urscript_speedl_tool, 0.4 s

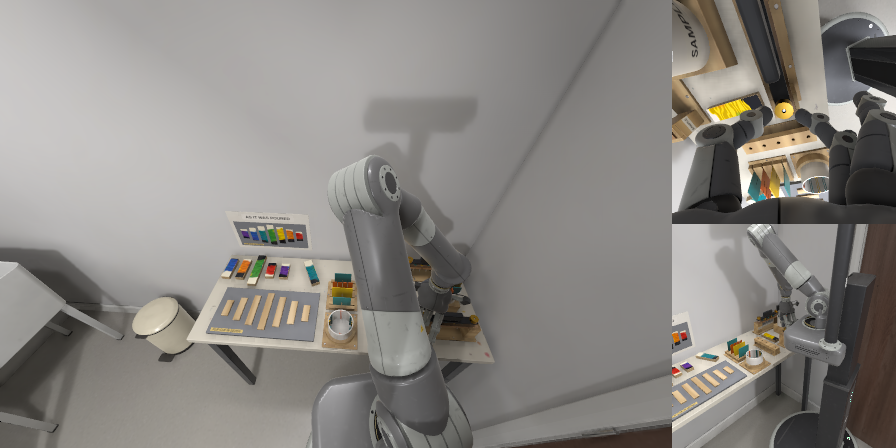R 315 779 382, 0 100 0, -38 0 -93, 30, tips 0 -28 176, 30 98 175, 0 26 178, -30 100 174. Base. Camera 922, 0 67 74, 100 0 0

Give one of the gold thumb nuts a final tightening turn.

speedl(in_tool([0.042, 0.036, -0.171, 0.00, 0.00, 0.00]), a=5)
rq_move(190)
set_thumb([0.000, 0.000, 0.000])
set_index([0.000, 0.038, -0.026])
set_middle([0.000, 0.000, 0.000])
set_ring([0.000, 0.036, -0.028])
set_base([0.000, 0.000, 0.000])
